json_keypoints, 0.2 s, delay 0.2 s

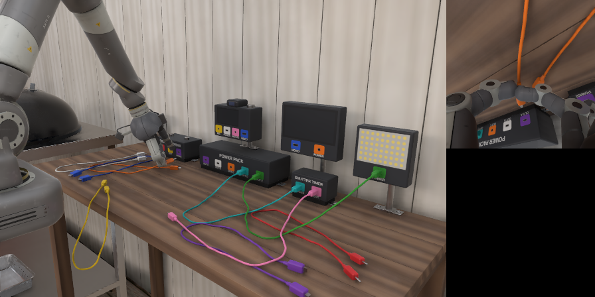R 588 168 39, 32 -16 -93, 62 78 8, 0, tips 0 -16 161, 30 126 155, 0 2 153, -30 113 167. Base. Camera -116 -783 392, 70 67 -25, 69 -72 0
{"arm": {"points": [548.9, 187.4, 150.7, 581.6, 159.9, 38.1, 594.0, 175.6, 39.7], "thumb": [0.0, -16.4, 161.2], "index": [30.3, 125.9, 155.4], "middle": [0.0, 2.5, 153.4], "ring": [-30.3, 112.6, 167.1]}, "base": [0.0, 0.0, 0.000]}

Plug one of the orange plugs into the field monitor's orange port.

{"arm": {"points": [546.7, 184.5, 150.8, 577.3, 157.7, 37.4, 590.1, 173.1, 39.0], "thumb": [0.0, -0.7, 149.4], "index": [30.3, 125.9, 155.3], "middle": [0.0, -7.1, 150.2], "ring": [-30.3, 120.3, 160.7]}}
